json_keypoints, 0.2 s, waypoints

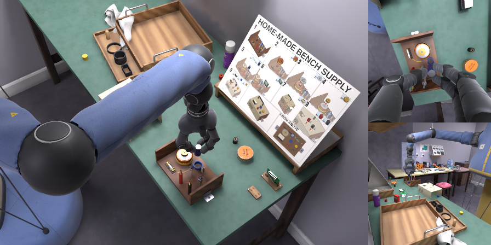R 790 -356 136, 1 -1 -100, 99 12 1, 9, tips 0 -15 176, 15 17 178, -15 16 178. Base. Camera 608 -993 1159, 13 58 -80, 98 -22 0
{"arm": {"points": [788.8, -354.5, 256.4, 775.7, -357.4, 136.3, 804.9, -354.0, 136.6], "thumb": [0.0, -15.4, 175.7], "index": [15.2, 16.8, 177.6], "middle": [-15.2, 16.1, 177.7]}, "base": [0.0, 0.0, 0.000]}

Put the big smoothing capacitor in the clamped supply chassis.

{"arm": {"points": [791.8, -355.4, 221.2, 782.1, -358.9, 101.2, 802.0, -356.9, 101.2], "thumb": [0.0, -6.2, 171.9], "index": [15.2, 8.1, 174.6], "middle": [-15.2, 8.7, 175.3]}}
